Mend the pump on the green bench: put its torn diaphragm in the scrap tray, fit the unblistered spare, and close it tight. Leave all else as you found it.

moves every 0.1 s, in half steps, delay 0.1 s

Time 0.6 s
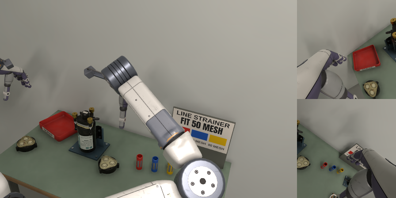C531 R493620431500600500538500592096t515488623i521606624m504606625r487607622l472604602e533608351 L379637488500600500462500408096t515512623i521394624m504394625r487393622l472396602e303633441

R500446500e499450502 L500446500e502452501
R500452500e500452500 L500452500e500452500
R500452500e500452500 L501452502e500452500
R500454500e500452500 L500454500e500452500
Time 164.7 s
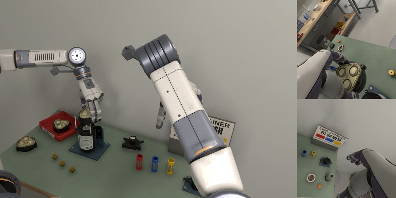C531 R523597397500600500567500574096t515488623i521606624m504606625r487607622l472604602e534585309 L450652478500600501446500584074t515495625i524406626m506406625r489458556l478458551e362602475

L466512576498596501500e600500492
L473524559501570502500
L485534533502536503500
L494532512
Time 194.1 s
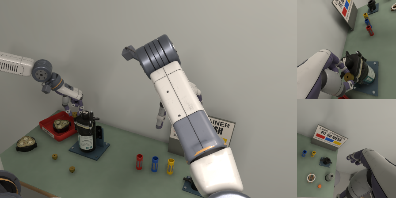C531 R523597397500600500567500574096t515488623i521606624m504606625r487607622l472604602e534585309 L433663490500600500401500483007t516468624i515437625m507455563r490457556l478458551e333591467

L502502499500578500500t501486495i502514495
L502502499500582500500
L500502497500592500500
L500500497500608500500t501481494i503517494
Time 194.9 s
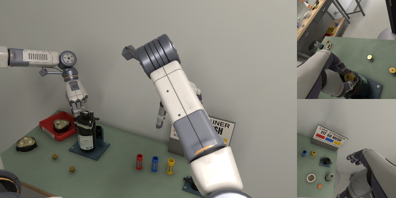C531 R523597398500600500567500574096t515488623i521606624m504606625r487607622l472604602e534585309 L433663490501600500460500592007t516468624i516438625m507455563r490457556l478458551e356598474

L499500498501630502500
L499502498501630502500t501478492i503519493e596496493
L499500498501602502500t500488497i501510497
L500496500502554503500t499500500i500499500
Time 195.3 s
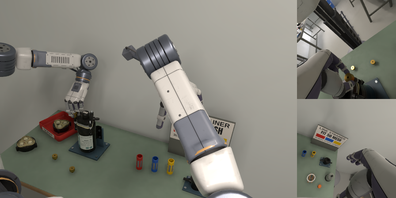C531 R523597398500600500567500574096t515488623i521606624m504606625r487607622l472604602e534584309 L433663490501600499543501590007t516469624i516439624m507455563r490457556l478458551e376599474

L500496500502490503500t499502500i500498500
L498494501503430500500t499502500i500497500e462498505
L498494501503390500500
L497492502501374502500i500500499e399496504
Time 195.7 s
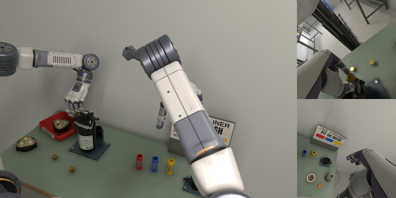C531 R523597397500600500567500574096t515488623i521606624m504606625r487607622l472604602e534585309 L433662490500600500529500596012t516473625i515436625m507455563r490457556l478458551e378598474

L498492501500372500500i500501500e386494499
L498492501502372499500t500499499e375492491
L498496501502372499500e374488482
L500496500502372499500t500501500i500499500m500500502r500501502l500501501
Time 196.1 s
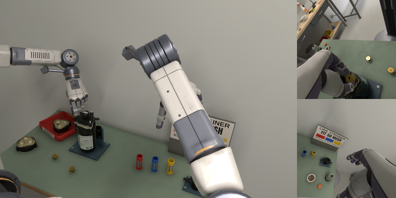C531 R523597397500600500567500574096t515488623i521606624m504606625r487607622l472604602e534585309 L433661490499600500446499584011t516472624i515436625m507455563r490457556l478458551e358597474

L500498500500380497500t499501500r500503503l501503503
L500498500500396497500i500498500m500503505r500502506l501502505e422484474
L500498500500408497500m500501504r500501505
L502498499502416499500m500502505l500500502e460472482
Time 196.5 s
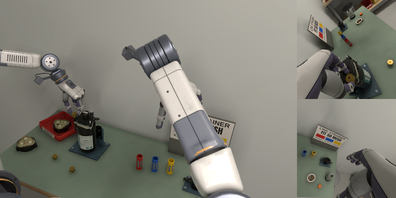C531 R523597397500600500567500574096t515488623i521606624m504606625r487607622l472604602e534585309 L433661490499600500403499524012t515473624i515434625m507457567r490459561l479461555e338595470

L502500499502422499500i500499501m500501504r500500502l500500502
L502500499502428499500r500500502e481488491
L499502498500430500500m499500502r500500502e484512494
L500500500500424500500m499499502r500500502l501500502e496528501
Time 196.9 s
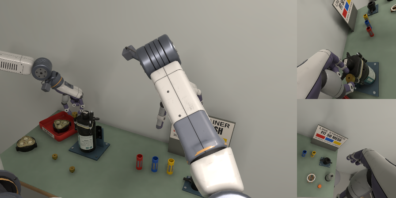C531 R523597397500600500567500574096t515488623i521606624m504606625r487607622l472604602e534584309 L433661490500600500404500473012t515473624i515433626m507458571r490459564l478461557e332591467

L500500503500418500500r500500502
L501498504502414499500
L502498503502404499500m500499502l500500501
L503500500500392500500e573494526
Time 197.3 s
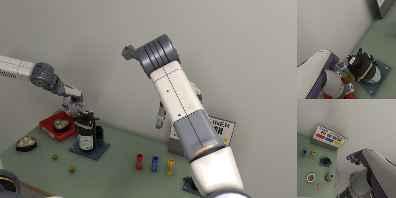C531 R523597397500600500567500574096t515488623i521606624m504606625r487607622l472604602e534584309 L432661490500600500432500426013t515473624i516433626m506457573r490459566l479461559e333594468

L503500500500382500500
L501502502501378502500e616492527
L501504502501374502500
L500506500501372502500e617504515
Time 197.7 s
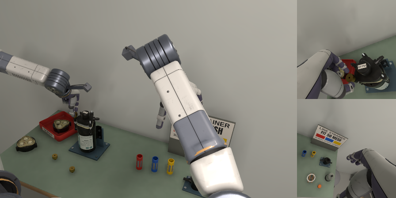C531 R523596397500600500567500574096t515488623i521606624m504606625r487607622l472604602e534585309 L433661490501600500505500400013t515473624i516433626m506457574r490459566l479461559e350594473

L499508498500372503500
L499508498497374502500t500499501i500503500e605486498
L499508498498408501500t500496501i500505500e575474495
Lt500498500i500503499
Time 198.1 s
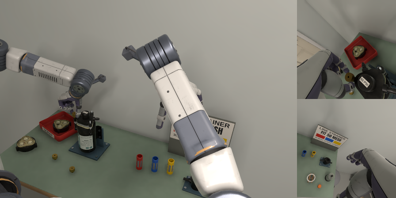C531 R523597397500600500567500574096t515488623i521606624m504606625r487607622l472604602e534585309 L433663490500600500578500437012t515472625i516434626m506457574r490459566l479461559e371595474

Lt500488497i501512497m500500498r500500499l500500499
Lt500499500i500501500m500500499r500501500l501500500
L500500500t500494499i500506499
Lt501486496i502512496m500500498r500500497l500500498
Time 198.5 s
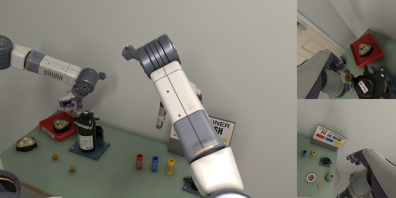C531 R523597397500600500567500574096t515488623i521606624m504606625r487607622l472604602e534584309 L432663490500600500584500445009t515470625i516437626m506456573r490460566l479461559e375592474

Lt501483495i502515495m500500497l500500497
Lt501488496i502511496m500500497r500500497
L500500500500502500500t501491497i501508497m500500497r500500497l501499498
L500500500500534500500t501492498i501507498m500500497l501499498
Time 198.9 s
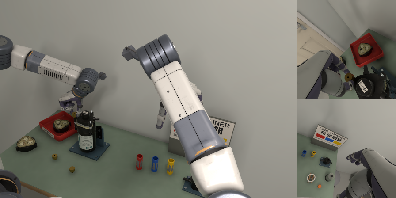C531 R523597397500600500567500574096t515488623i521606624m504606625r487607622l472604602e534584309 L433663490500600500584500445007t515469624i516438625m506456570r490460562l479461556e375592474

L500500500500580500500t501489497i501510497m500500497r500500497l501499498e454484501
L500500500500614500500t501484495i502516495m500500497r500500497l500500498
L500500500500626500500t501483495i503517495m500500497l500500498e399484496
L500500500500626500500t501484495m500500497r500499498l500500498
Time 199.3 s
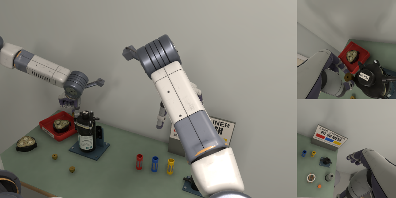C531 R523597397500600500567500574096t515488623i521606624m504606625r487607622l472604602e534584309 L433663490500600500542500409007t515468624i515438625m506456566r490460559l479460554e367590474

L500500500500626500500t501485495i502515495l500499498e384500482
L502500499500624500500t501487497i502513496m500499498r499499499
L502500499499620498500t500490497i501510497r499499499
L500500500499608498500t500492498i501508498l500499499e420500474
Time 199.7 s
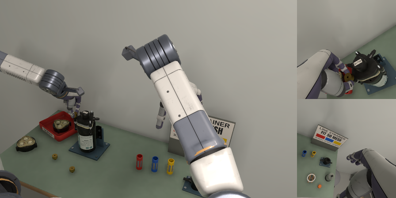C531 R523597397500600500567500574096t515488623i521606624m504606625r487607622l472604602e534585309 L433663490499600500460500408007t515469624i516438625m506456563r490459557l479459551e346589471

L499500498499592498500t501494498i501507498r500498499
L500500497500580500500t501495499i501506499m500500501r500499500l500500501
L500502500500576500500t501496499i501505498m500500502r500500501
L500500500499572498500i501506498r500501502l501501502
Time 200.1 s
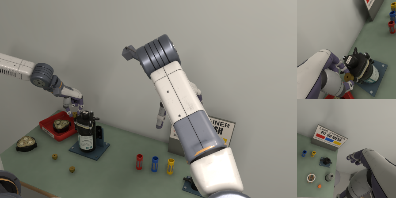C531 R523597397500600500567500574096t515488623i521606624m504606625r487607622l472604602e534585309 L433663490499600500414499448008t515469624i515436626m506455564r490457557l478458551e334589467

L500500500499568498500m500501502
L500500500500566500500t500492498i501509498
L502500499500570500500t501487496i503515496
L502500499500576500500t501484495i503517494m500499499r500499499l500499499
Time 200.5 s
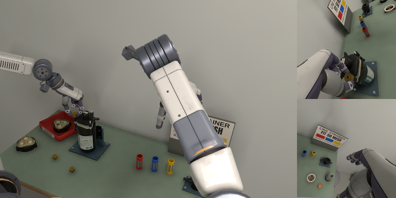C531 R523597397500600500567500574096t515488623i521606624m504606625r487607622l472604602e534585309 L433663490500600500400500492007t515469624i515437625m506456566r490458558l479459553e333591467

L502500499499580498500t501485496i503516495m500499498r500499498
L500500497499588498500t501487496i502513496l500499499
L499500498500602500500t500488497i501511497l500500499
L500500497500618500500t501489497i501510497m500500499r500499499e598516526
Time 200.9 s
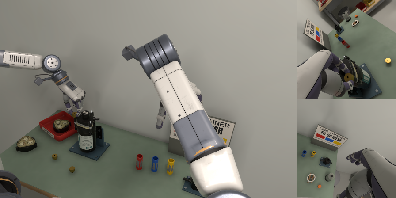C531 R523597397500600500567500574096t515488623i521606624m504606625r487607622l472604602e534585309 L433663490500600500411500546007t515469624i516438625m506455564r490458557l478458552e340595470

L502500499500626500500t501491497i501509497
L502500499500630500500t501493498i501508498e625502516
L499500498500628500500i501507498
L499500498501628502500t501489498i501508498
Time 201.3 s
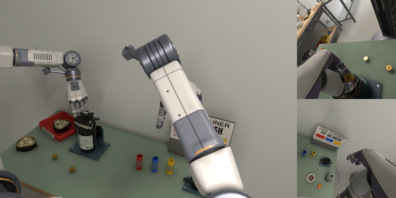C531 R523597398500600500567500574096t515488623i521606624m504606625r487607622l472604602e534585309 L433663490501600500475500597008t515470624i516438625m507455563r490457556l478458551e360598474

L500500500501628502500t500488497i501510497e601494494
L500500500501614502500t500492498i501506498
L500498500501568502500t499498500i500501500
L500498500501510502500t499502500i500498500
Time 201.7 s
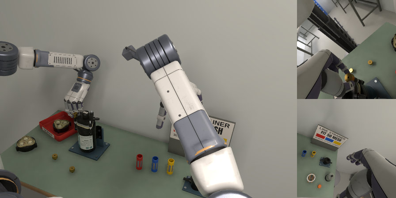C531 R523597397500600500567500574096t515488623i521606624m504606625r487607622l472604602e534584309 L433663490501600499551500586008t516470625i516438625m507455563r490457556l478458551e379597474

Re500502500 L498496501501446502500t499503499i500496500e471498504
L498494501501400502500t499502499
L497492502501378502500
L498492501501372502500e390494501
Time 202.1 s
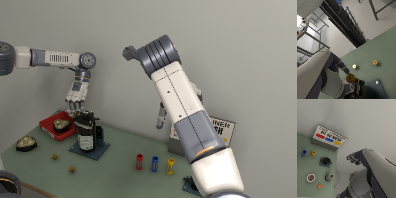C531 R523597397500600500567500574096t515488623i521606624m504606625r487607622l472604602e534585309 L433662490500600499515501599013t516473624i516434625m507455563r490457556l478458551e375598474

L498494501501370502500m500500501r500501501l500500501e379486493
L498494501502372499500m500501505r500502503l501502503
L497498500502370499500m500502507r500503504l501502505
L500498500502376499500i499499500m500501507r500501506l500501504e389488472
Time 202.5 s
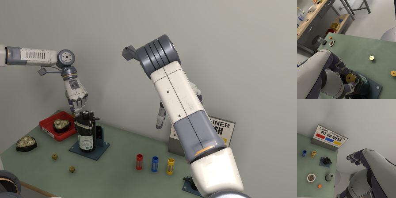C531 R523597397500600500567500574096t515488623i521606624m504606625r487607622l472604602e534585309 L433661490499600500435499576013t516473624i516434625m507456566r490458558l478460553e354596474

L500498500500390497500m500499504r500501504
L500498500500406497500m500499504r500500504l500500502e442472478
L502498499500414497500
L502498499502422499500r500500502l501500502
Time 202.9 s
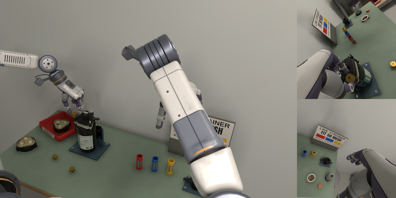C531 R523597397500600500567500574096t515488623i521606624m504606625r487607622l472604602e534585309 L433661490499600500401499514014t516473624i515433625m507457573r490460564l478460557e337594469

L502500499502428499500
L500500500500432500500r500500501l500500501e486504495
L500502500500428500500l500501501e489524498
L500500503500422500500
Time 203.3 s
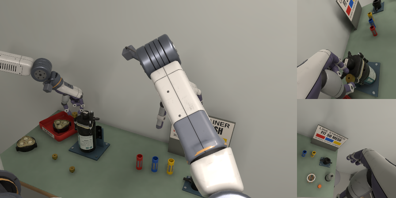C531 R523596397500600500567500574096t515488623i521606624m504606625r487607622l472604602e534585309 L433661490500600500406500466014t516473624i515433625m507456574r490460566l478460559e332590467

L500500503502416499500
L501498502502408499500
L503500500500398500500
L503500500500388500500
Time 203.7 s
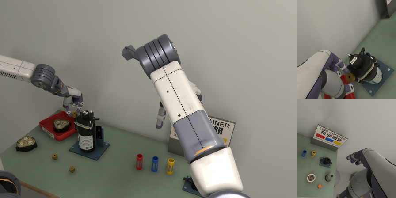C531 R523597397500600500567500574096t515488623i521606624m504606625r487607622l472604602e534585309 L432661490500600500440500420014t516473624i515433625m507456574r490460566l478461559e335593468

L501502502500378500500
L501504502501374502500e619494525
L501506502500372503500
L500506500500372503500
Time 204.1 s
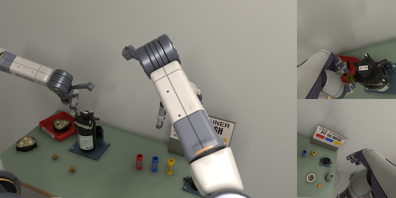C531 R523596397500600500567500574096t515488623i521606624m504606625r487607622l472604602e534585309 L433661491501600500517500402014t516473624i515433625m507456574r490460566l478461559e353593473

L499508498500372503500e606512503
L499508498500390503500t499496500i500505500e591486496
L502506499498436501500e551480495
L500502500498478501500t500496500
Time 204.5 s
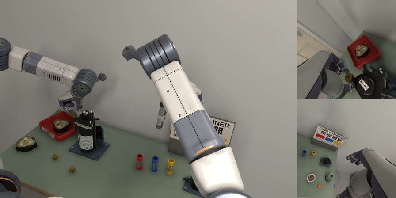C531 R523597397500600500567500574096t515488623i521606624m504606625r487607622l472604602e534584309 L433663490500600501582500442011t515472624i515435625m507456574r490460566l478461559e373594474

L499500498t501494499i501507498
Lt502483495i503518494m500500498r500500497l501499498
Lt503474490i505526489m500500497
Lt502476491i504523491m500500497r500500497l501500497
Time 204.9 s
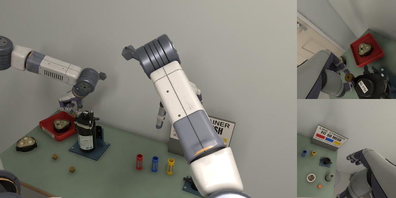C531 R523597397500600500567500574096t515488623i521606624m504606625r487607622l472604602e534585309 L433663490500600500584500445007t516469624i515438625m507456572r490460564l479461558e376592474

Lm500500497r500500497l500500498
Lt501479493i504521492m500500497r500500497l500500498
L500500500500518500500t501483494i503518493m500500497r500500497l500500498
L500500500500562500500t501485495i503516495m500500497r500500497l501499498
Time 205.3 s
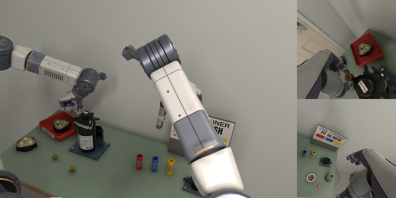C531 R523597397500600500567500574096t515488623i521606624m504606625r487607622l472604602e534585309 L433663490499600500583500445006t515468624i516438625m507456569r490460561l479460555e376592474

L500500500500604500500t501487496i502514496m500500497l500499498e430480501
L500500500499622498500m500500497r500499498l500499498
L500500500499626498500t501489497i502513496m500500497l500499498e394490493
L500502500499626498500t500490497i501511496m500499498r499499498
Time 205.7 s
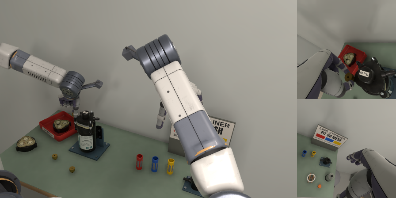C531 R523597397500600500567500574096t515488623i521606624m504606625r487607622l472604602e534584309 L433663490499600500531500405007t515469624i516437626m507456565r491459558l479459553e364590474

L502500499502626499500t500491498i501510497l500499499e383502478
L500502497500620500500r499499499
L500500497500612500500t501488496i502513496r500498499e410504474
L500500500499598498500e436496477
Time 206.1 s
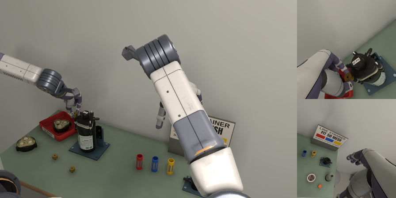C531 R523597397500600500567500574096t515488623i521606624m504606625r487607622l472604602e534585309 L433663490499600500450500413008t514469624i515437625m507455563r490458556l478458551e343590471

L500502500499586498500t502490497i502513496
L500502500499578498500t502489497i502514496
L500500500499572498500t502486496i503516495
L500500500500570500500
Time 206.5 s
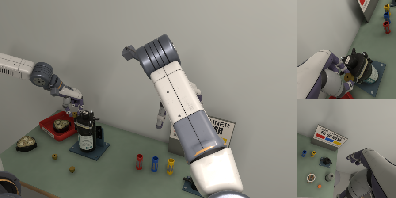C531 R523597397500600500567500574096t515488623i521606624m504606625r487607622l472604602e534585309 L433663490500600500411500455007t514469624i515438625m507455563r490457556l478458551e334590467

L500500500500570500500e500520503
L500500497500570500500t502487496i502514495
L499500498499574498500
L500500497500580500500t502488497i502513496
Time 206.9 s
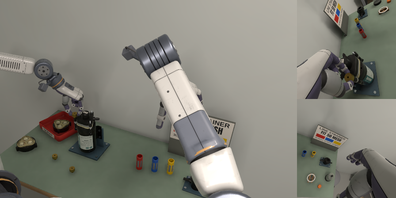C531 R523597397500600500567500574096t515488623i521606624m504606625r487607622l472604602e534585309 L433663490500600500400500500007t515469624i516438625m507455563r490457556l478458551e333593467

L500500497500584500500t502487496i502514496
L500500497500598500500t502486496i502515495e569516524
L499502498500614500500i502514496
L500500500500624500500t502487497i502513496e611508524
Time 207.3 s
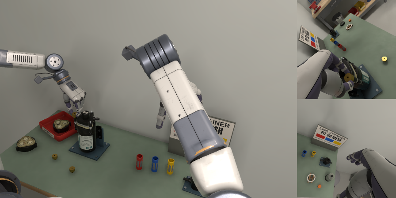C531 R523596397500600500567500574096t515488623i521606624m504606625r487607622l472604602e534585309 L433663490500600500418500557008t515469624i515438625m507455563r490457556l478458551e342597471

L500500500500628500500t502488497i502512496
L500500500500628500500t502489497i501511497e620502510
L499502498501630502500t501491497i501509497
L499502498501630502500t500492498i501507498e608494496
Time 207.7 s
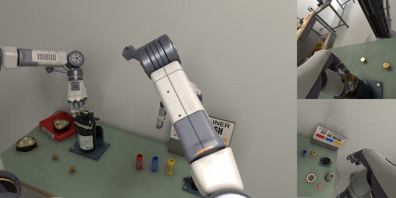C531 R523597397500600500567500574096t515488623i521606624m504606625r487607622l472604602e534585309 L433663490502600500489501599008t516470624i515438625m507455563r490457556l478458551e364599475

L499500498502622503500t500493498i501506498
L500498500502582503500t500497500i500502500
L498498501501530502500t499500500i500499500
L498496501501464502500t499502500i499497500
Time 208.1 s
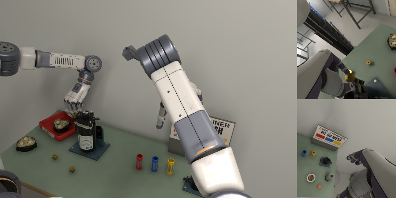C531 R523597397500600500567500574096t515488623i521606624m504606625r487607622l472604602e534584309 L433663490500600499554500584010t517471625i515438625m507455563r490457556l478458551e380598474

Re500502500 L498496501501412502500t499502500i500496500e447500506
L498494501501380502500i500497500
L498492501500372500500e394496503
L498492501500372500500e382494496
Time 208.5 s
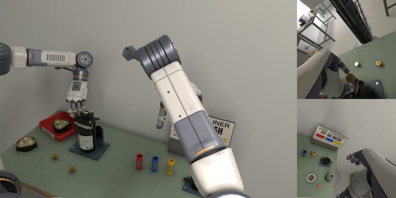C531 R523597397500600500567500574096t515488623i521606624m504606625r487607622l472604602e534585309 L433662490500600500499500600014t516473625i515434625m507455563r490457556l478458551e372598475

L498494501502372499500i500499500m500501504r500501502l500501501e376490488
L498496501502372499500m500500506r500502506l500500503
L500498500502372499500m499500506r500501505l500501503e384484473
L500498500500386497500t499500500m499500504l501503504
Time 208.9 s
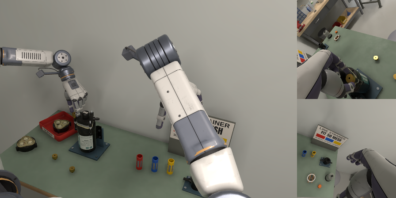C531 R523597397500600500567500574096t515488623i521606624m504606625r487607622l472604602e534585309 L433662490499600500424499565014t516474625i515433625m507456568r490459560l478459553e350597473

L502498499500402497500r500500502l501502505e434476476
L500498500500412497500m500500502r500500502
L502498499502420499500m500500502r500500502
L500500497502428499500m500500502r500500502l500500501
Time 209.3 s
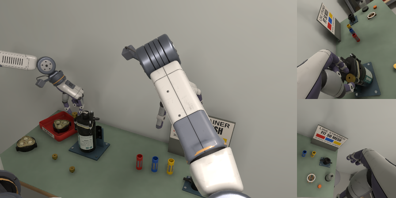C531 R523597397500600500567500574096t515488623i521606624m504606625r487607622l472604602e534585309 L433661490500600500400500504014t515474625i515433625m506456571r490459563l479461558e335593468

L500500497500432500500m500500502l500500501e485496493
L500500500500430500500m500500502r500501501e488516497
L501500502500422500500r500501501
L500500503502416499500m500500501r500501501e515516507
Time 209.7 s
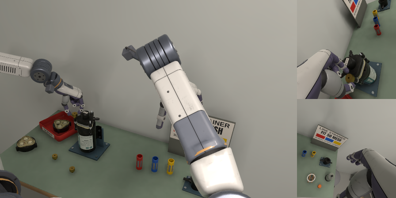C531 R523597397500600500567500574096t515488623i521606624m504606625r487607622l472604602e534585309 L433661490499600500409499458014t515474625i515433625m506456573r490459565l479461559e332592467

L502498503502410499500
L501500502500400500500r500500501
L503498500500390500500
L501502502500382500500
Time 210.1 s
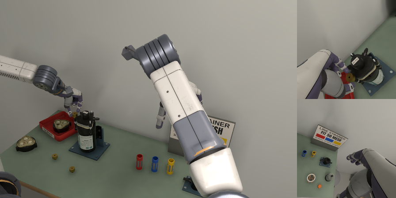C531 R523596397500600500567500574096t515488623i521606624m504606625r487607622l472604602e534585309 L433661490500600500452500412014t515474625i515433625m506457574r490460566l479461559e337594469

L501504502501376502500e620494527
L501506502500374503500
L500506500500372503500
L499510498500372503500e607508505
